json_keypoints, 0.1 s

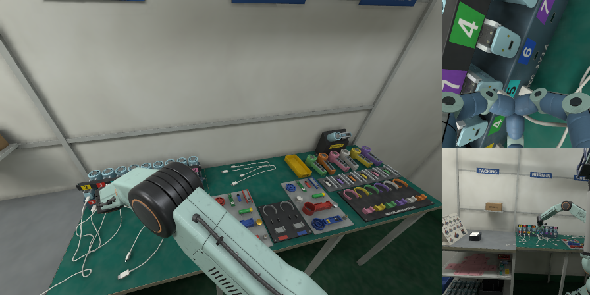R 662 236 97, 59 -33 -73, -66 31 -68, 1, tips 0 -9 131, 5 2 133, -10 5 132. Base. Camera 50 169 731, 71 -38 -59, -47 -88 0
{"arm": {"points": [591.0, 276.1, 184.5, 669.2, 232.7, 103.8, 655.0, 239.4, 89.3], "thumb": [0.0, -9.2, 131.0], "index": [5.4, 1.7, 132.6], "middle": [-10.0, 4.9, 132.3]}, "base": [0.0, 0.0, 0.000]}

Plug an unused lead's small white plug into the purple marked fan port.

{"arm": {"points": [592.4, 274.7, 183.9, 671.2, 234.4, 102.3, 657.8, 240.7, 88.8], "thumb": [0.0, -5.1, 128.5], "index": [-4.2, -2.5, 125.1], "middle": [-0.1, 0.5, 125.4]}}
